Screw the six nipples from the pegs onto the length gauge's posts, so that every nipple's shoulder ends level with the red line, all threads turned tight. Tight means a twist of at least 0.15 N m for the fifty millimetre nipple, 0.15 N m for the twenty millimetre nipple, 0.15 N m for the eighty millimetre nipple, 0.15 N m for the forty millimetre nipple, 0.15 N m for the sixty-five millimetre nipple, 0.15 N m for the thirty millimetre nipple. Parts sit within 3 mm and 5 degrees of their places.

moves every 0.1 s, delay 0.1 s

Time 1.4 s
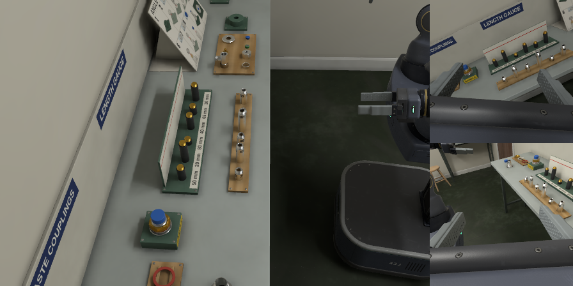C547 R602685576463529412408504539110e679622597 L580682449406521526533543584110e678620475

hold
B501502500
B505508502
R500500499 L500500499 B510516503
B516525505
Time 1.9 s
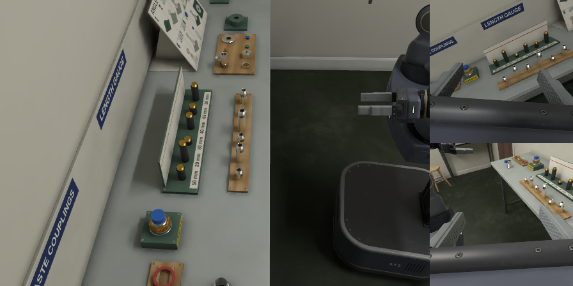C547 R599685574463528411408504539110e676622594 L578682446406520526532543584110e676620473

B521532506
B526540508
B528545509
B532551511
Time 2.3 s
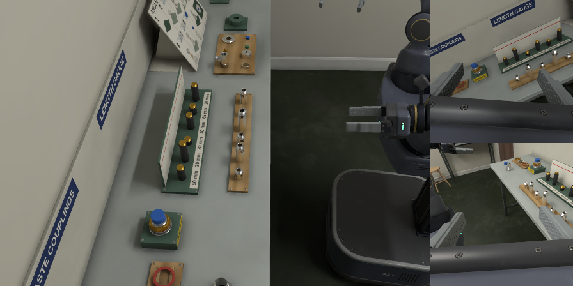C547 R585685558465528411407504537110e661622581 L567682430405521524531543585110e664620459

B535555512
B537559512
B538560512
B538561512
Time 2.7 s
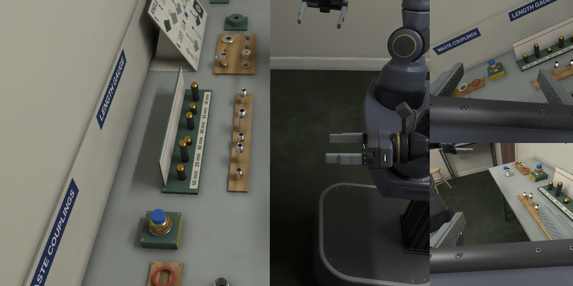C547 R562685531469529409406504533110e640622560 L548682403404521520527543586110e647620439

R501499500 B539562513
B538561512
B536557512
B534554511
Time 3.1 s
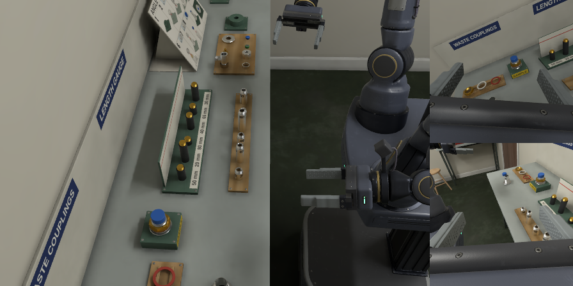C547 R543685509472529408405504531110e618622537 L534682380404521517525543587110e629620416

B531548510
B528544509
B523536507
B518529506
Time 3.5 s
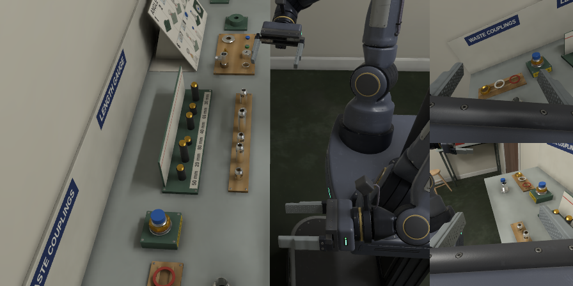C547 R527685488474529408404504528110e603622520 L522683359403521515522543588110e617620399

B514522505
B509514503
hold
hold
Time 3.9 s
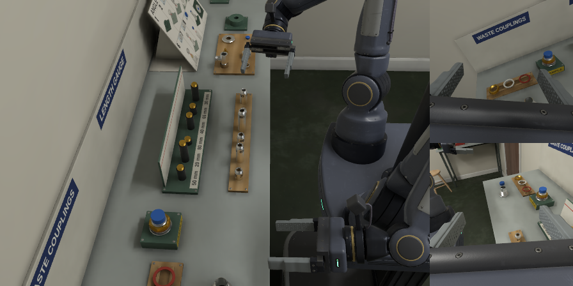C547 R523685482475529408404504527110e597622514 L518683353403521514522543588110e613620393

hold
hold
hold
hold
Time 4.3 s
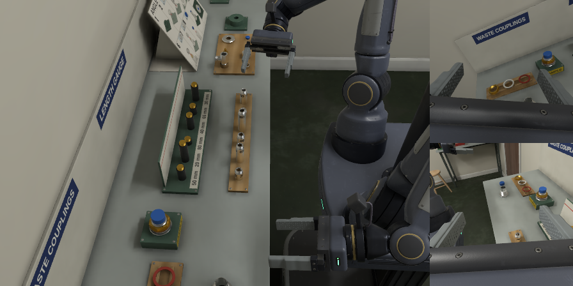C547 R524685483475529408404504527110e597622514 L519682354403521514522543588110e613620393

R501501499501499501500
R502503499502498503500
R503506498504495505500
R505509497506493507500
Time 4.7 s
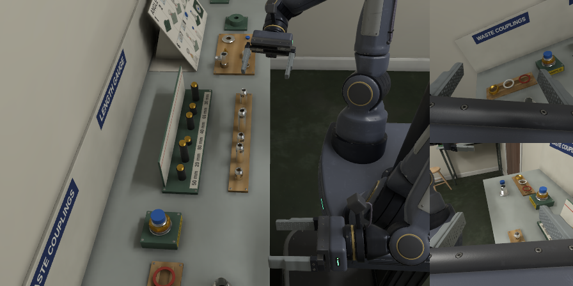C547 R524686483477530408403500524110e597622514 L519682354403521514522543588110e613620393

R506512496508490510500
R508515496510487513500
R509518497511484516500
R510521498512481518500
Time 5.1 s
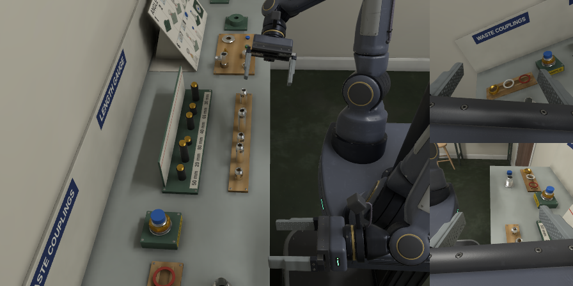C547 R528693481489541410403477501110e595623515 L519682354403521514522543588110e613620393

R510522499513478520500
R511524500513474523500
R511525502512470525500e490504508
R510525505511468526500e490505509
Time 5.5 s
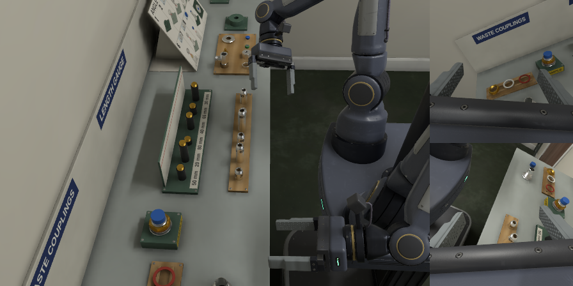C547 R531702481504555416418454466110e591624518 L519682354403521514522543588110e613620393

R510526507511465528500e490505508
R508526509510462528500e490504507
R506525511508459528500e489505508
R503524513507456529500e488506508
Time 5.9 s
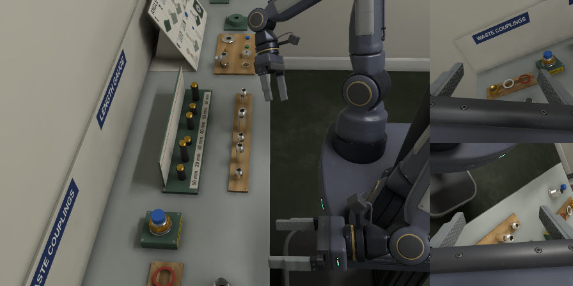C547 R535713485520571432470439427110e586626521 L519682354403521514522543588110e613621393

R500523514505454529500e489505508
R497521516504452528500e489506508
R493519516503452526500e489506508
R490517516503452525500e489507507
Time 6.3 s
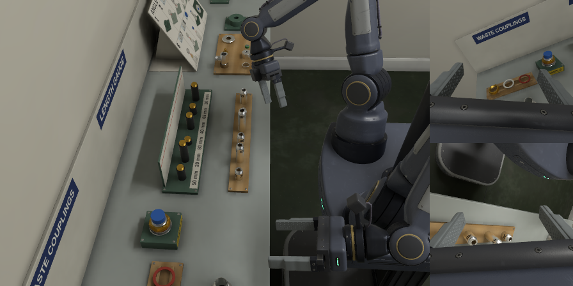C547 R533722491527585455546447429110e582628525 L519682354403521514522543588110e613620393

R487514515502452523500e490506507
R484513514502452521500e490507507
R481511512502452520500e490507507
R480509511502454518500e491507507
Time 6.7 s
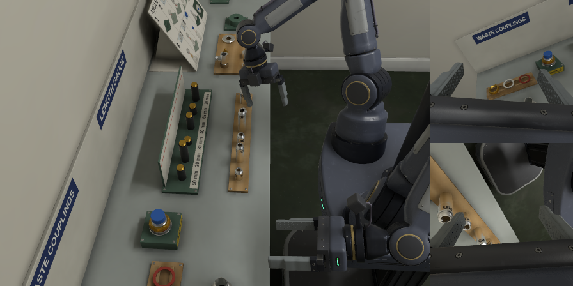C547 R526728498522595478596474486110e577631528 L519682354403521514522543588110e613620393

R479506509502456516500e492506506
R479504508503460514500e493506506
R480502505503464513500e494506505
R480501504503466512500e495505505
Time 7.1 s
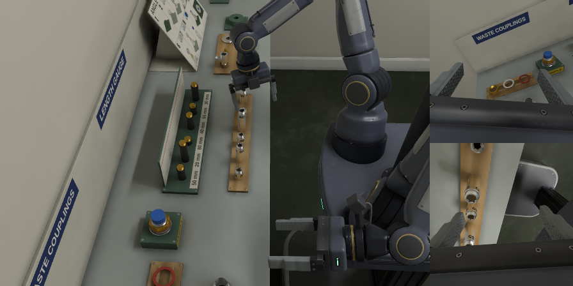C547 R518730501513599491593491534110e574634531 L519682354403521514522543588110e613620393

R482500503503471509500e495504504
R485500502503475508500e495504504
R487499501502479507500
R490499501502484505500
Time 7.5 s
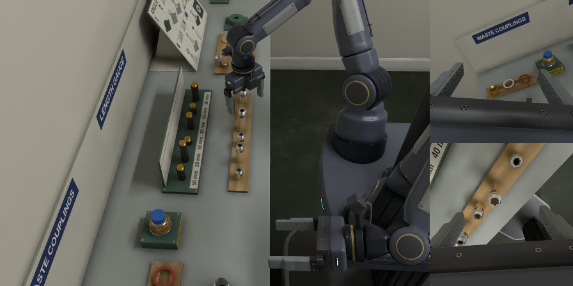C547 R511730502504600498575499566110e572636532 L519682354403521514522543588110e613620393

R492499501502488504500
R495499500501493502500
R499499500500497501500
hold
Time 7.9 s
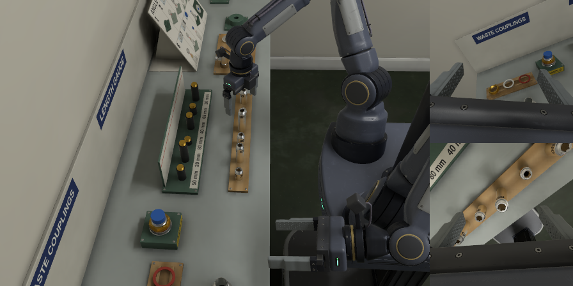C547 R508730503500600500566500575110e572636533 L519682354403521514522543588110e613620393

hold
R501499499
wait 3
R501499500
hold
hold
R501505499501500500460
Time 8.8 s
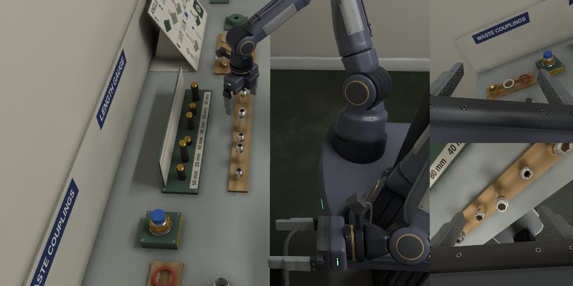C547 R509730502500600500566500575110e572636533 L519682354403521514522543588110e613620393

R502512499501500500460
R502521499500500500460
R501527500
R501530500500500500460
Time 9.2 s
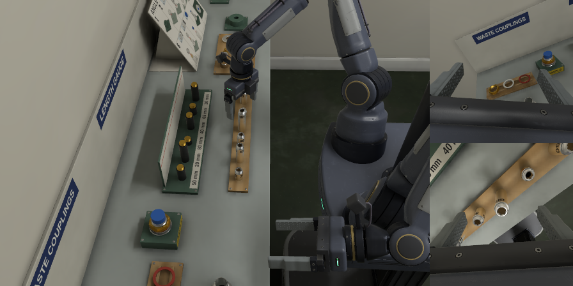C547 R509738502500600500566500575090e568639534 L519682354403521514522543588110e613620393

R501529500500500501460
R501522499500500501461
R501514499
R501506499
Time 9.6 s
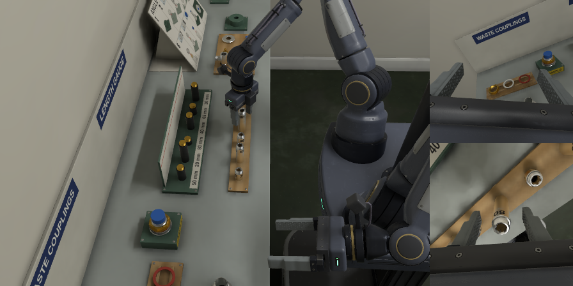C547 R509748502500600500566500575046e563643536 L519682354403521514522543588110e613620393

hold
hold
R501500500500500500476
hold
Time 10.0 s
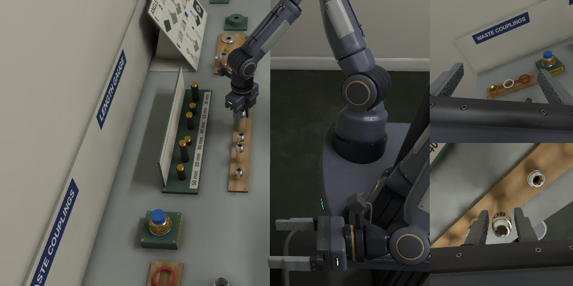C547 R509748502500600500566500575025e563643536 L519682354403521514522543588110e613620393

hold
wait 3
R501493500500499500500
R501484500500498500500
R500471500500497500500
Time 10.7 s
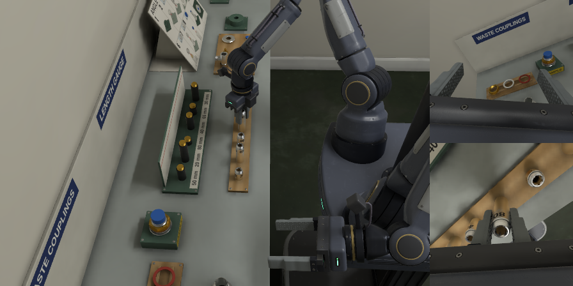C547 R509747502500600500566500576024e564642535 L519682354403521514522543588110e613620393

R498461499500495500500
R487460495500490500500
R476468491500485500500e490506500
R465482487500482500500
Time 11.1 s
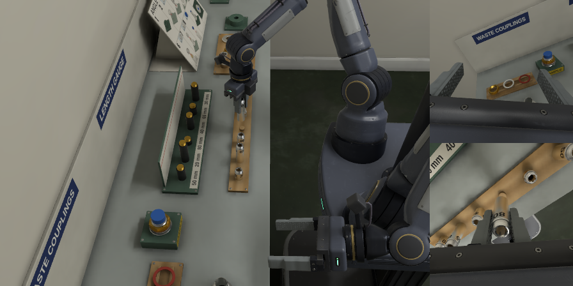C547 R506732501500600500557500582024e567639534 L519682354403521514522543588110e613620393

R460494486500481500500
R457500485500480500500
R457501485500481501500
R458500485500481501500
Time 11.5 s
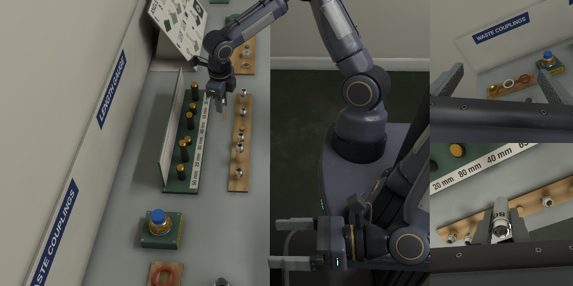C547 R486730495500600500529500596024e551649533 L519682354403521514522543588110e613620393

R458500485501481501500
R460500486501481501500
R464500487500483501500
R473500491500488501500
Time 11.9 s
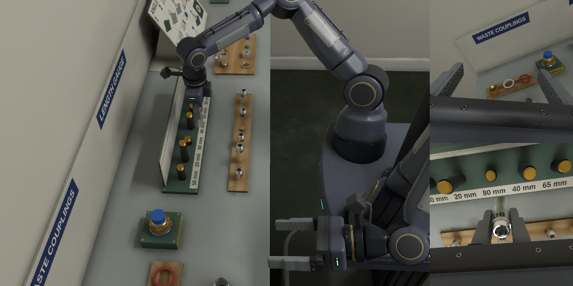C547 R471730490500600501505499600024e537658527 L519682354403521514522543588110e613620393

R483499494500492500500
R492498497
hold
R501499500500500501500
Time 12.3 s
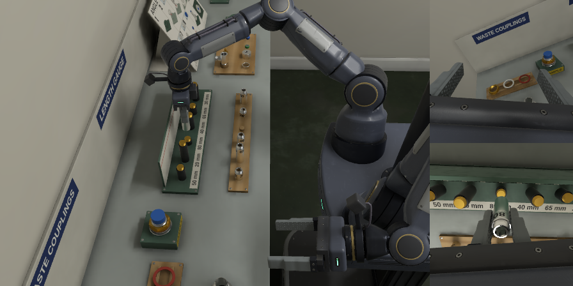C547 R464730488500600500495500600024e533661524 L519682354403521514522543588110e613620393

R501499500
hold
hold
hold
R501504499
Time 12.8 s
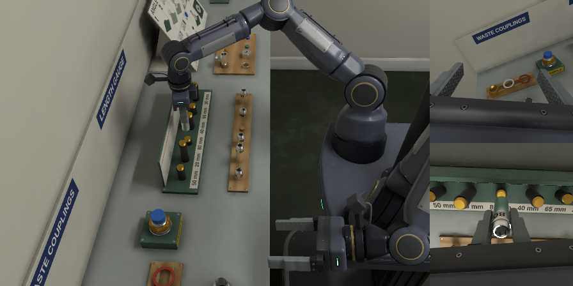C547 R464730488499600500495500600024e533661524 L519682354403521514522543588110e613620393

R501511499
R501519500
R501523500
R502520500
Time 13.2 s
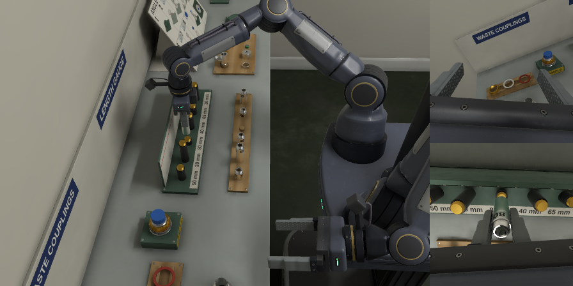C547 R464739488500600500495500600024e532664524 L519682354403521514522543588110e613620393

R501514500e497509503
R501508500
R501506500
R501502499499500500500
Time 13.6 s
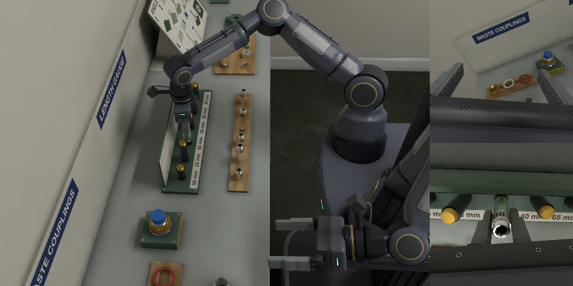C547 R464742488500600500495500600025e531666525 L519682354403521514522543588110e613620393

hold
hold
R501499500
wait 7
R501500499500523500500
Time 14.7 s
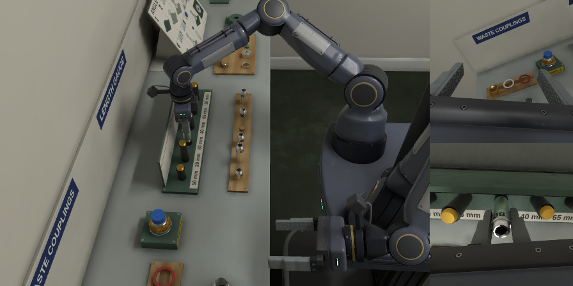C547 R464742488500600500496500600024e531666525 L519682354403521514522543588110e613620393

R501502499499546500500
R501502499499558500500
R501502500500558500500
R501502500500558500500e500494494
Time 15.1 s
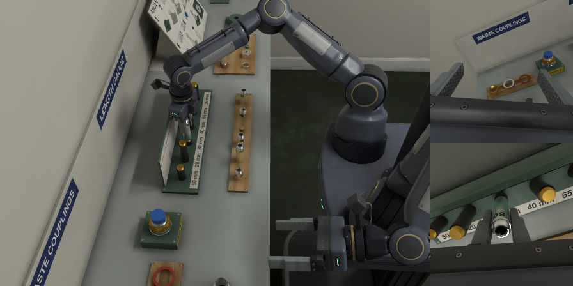C547 R464742488500600500563500577024e532662522 L519682354403521514522543588110e613620393

R501502500500558500500
R501502500499559500500
R501502500499558500500
R502502500500559500500
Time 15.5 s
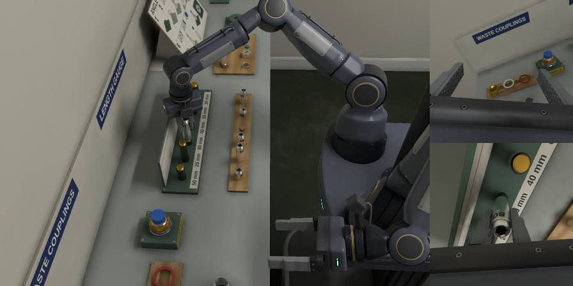C547 R464742488500600500599500515024e532659519 L519682354403521514522543588110e613620393

R502502500500558500500
R502502500500558500500e501494492
R502502500500558500500
R503502500500558500500
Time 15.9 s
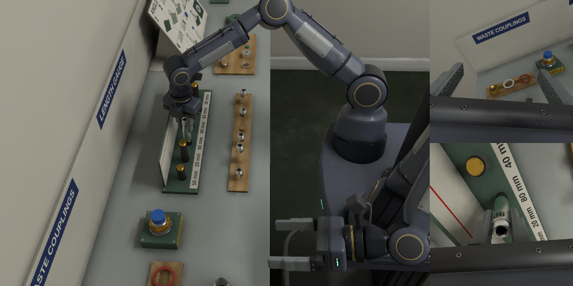C547 R464742488500600500571500430024e532656515 L519683354403521514522543588110e613621393

R503502500500559500500
R503502500500559500500
R503502500500558500500
R503502500500559500500e500494490
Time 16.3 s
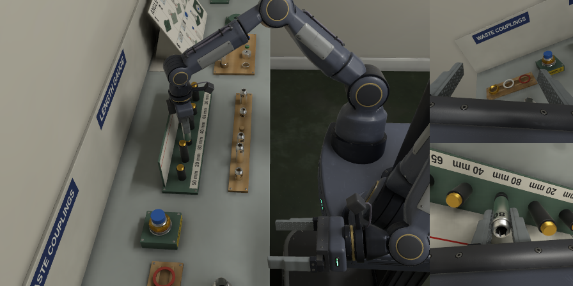C547 R464742488500600500505500400024e532652510 L519682354403521514522543588110e613621393

R503502499500558500500
R503502499500559500500
R503502499500558500500
R503502499500558500500
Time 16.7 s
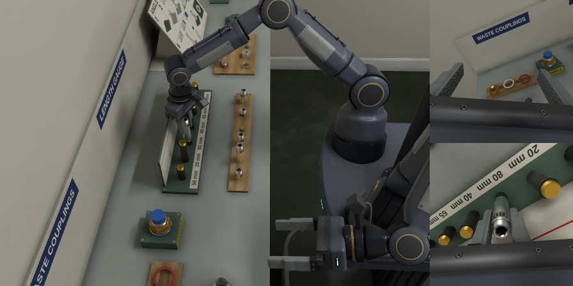C547 R464742489500600500429500429024e533650505 L519682354403521514522543588110e613620393

R503502498500558500500
R503502498500559500500e500497487
R502502498500559500500
R502502498500558500500
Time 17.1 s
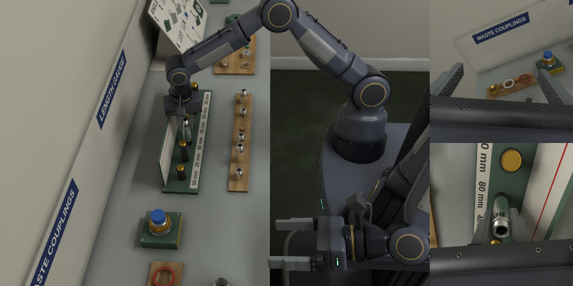C547 R464742489500600500400500505024e533648499 L519683354403521514522543588110e613621393

R502502498500555500513
R502502498500538500500
R501502498500513500500
R501502499500481500500
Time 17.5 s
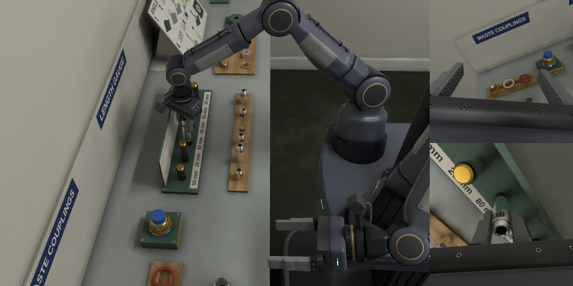C547 R464743488500600500423500563035e533647495 L519682354403521514522543588110e613621393

R501500501500457500500
R501499501500445500500
R501498500500442500500
R501499500500440500500e499505518
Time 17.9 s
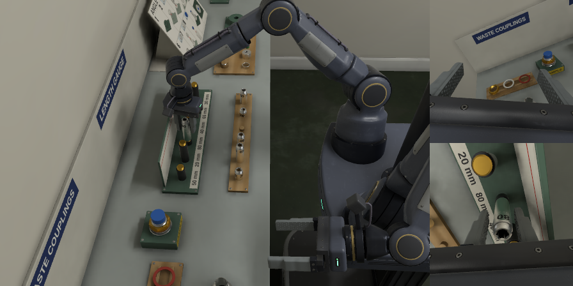C547 R464743488500600500400500508037e533648499 L519682354403521514522543588110e613621393

R501499500500442500500
R501499500500441500500
R501499500500442500500
R501499500500441500500
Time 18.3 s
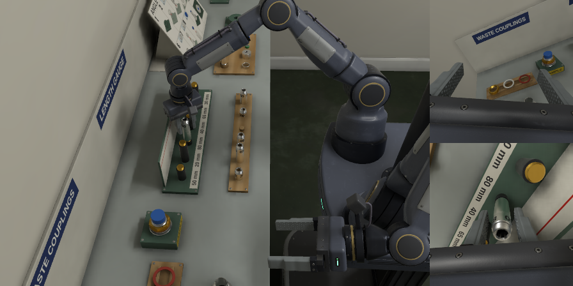C547 R464743488500600500427500432037e533650506 L519682354403521514522543588110e613620393

R501500500500441500500
R501500500500442500500
R501499500500442500500e498510514
R501499500500441500500
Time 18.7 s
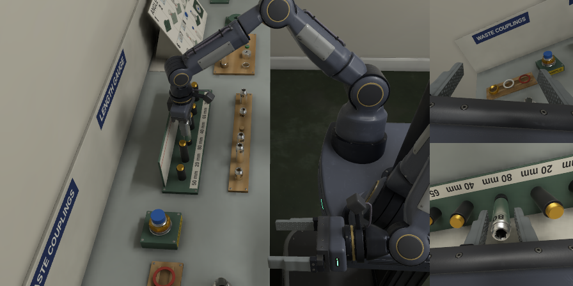C547 R464743488500600500513500401037e532653511 L519682354403521514522543588110e613620393

R501500501500442500500
R501499500500441500500
R501499500500441500500
R500499500500442500500
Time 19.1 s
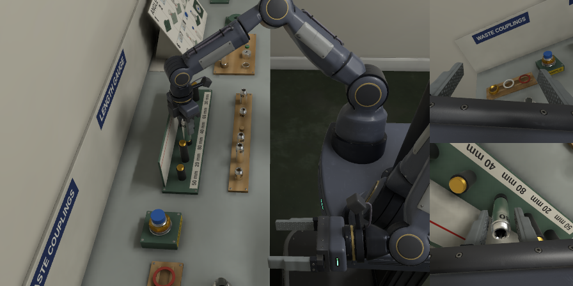C547 R464743488500600500576500435037e532656516 L519682354403521514522543588110e613620393

R500499500500441500500
R501499499500442500500e498511511
R501499500500441500500
R501500500500441500500
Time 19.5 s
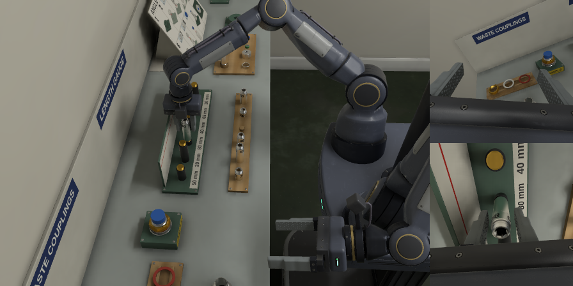C547 R464743488500600500597500523037e532660520 L519682354403521514522543588110e613620393

R500500500500442500500
R501499500500441500500
R501499500500441501500e499511509
R501499499500442501500
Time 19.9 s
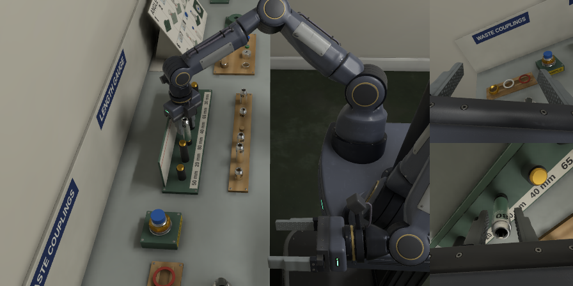C547 R464743488500600500549500587037e531664523 L519682354403521514522543588110e613620393

R501500500500445500480
R501499500500464500500
R501499500500484500500
R501499500500495500500
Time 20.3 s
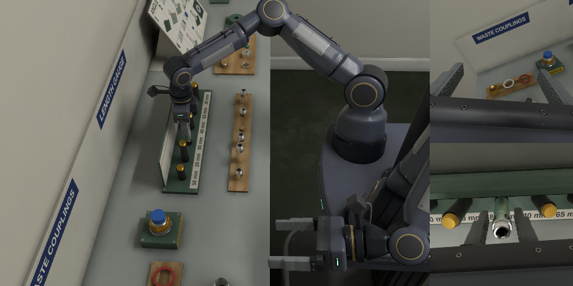C547 R464743488500600500498500600029e531666525 L519682354403521514522543588110e613621393

hold
hold
R501499499500500500493
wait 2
R501499499500523500500
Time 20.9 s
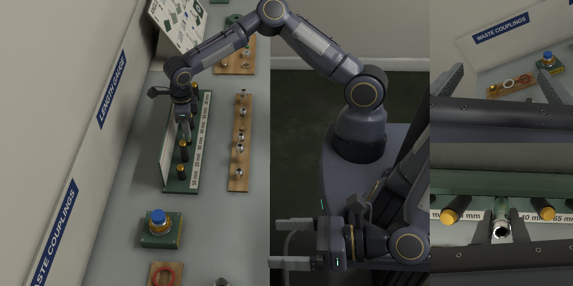C547 R464743488500600500497500600024e531667525 L519682354403521514522543588110e613621393

R501499499500547500500
R501499499500558500500e500493494
R501499500500559500500
R501499500500558500500
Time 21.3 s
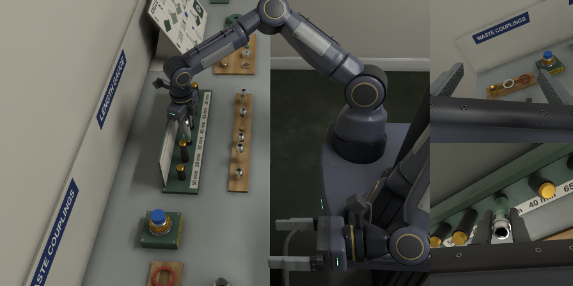C547 R464743488500600500563500577024e531663523 L519682354403521514522543588110e613620393

R501499500500558500500
R501499500500558500500
R501499500500558500500e501493493
R501499500500559500500
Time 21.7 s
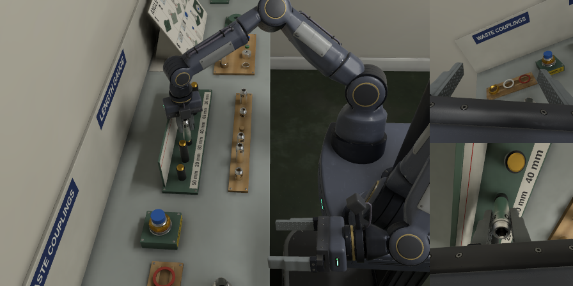C547 R464743488500600500600500506024e532660519 L519682354403521514522543588110e613620393

R501499500500559500500
R501499500500558500500
R502499500500558500500
R502499500500558500500
